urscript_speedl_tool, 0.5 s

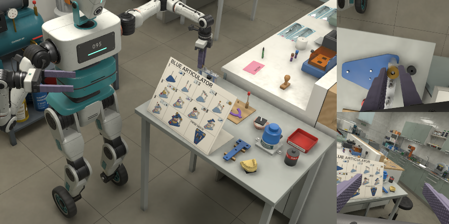R -325 971 1321, 99 7 11, 12 -23 -97, 128. L 242 1265 1927, 0 100 0, 44 0 90, 24. Base. Camera 2218, 3 64 77, 100 -5 0

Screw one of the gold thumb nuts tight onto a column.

speedl(in_tool([0.000, 0.000, 0.000, 0.00, 0.00, 0.00]), a=5) # right
rq_move(0) # right
speedl(in_tool([-0.001, 0.000, 0.000, 0.00, -0.01, 2.06]), a=5) # left
rq_move(255) # left
set_base([0.000, 0.000, 0.000])
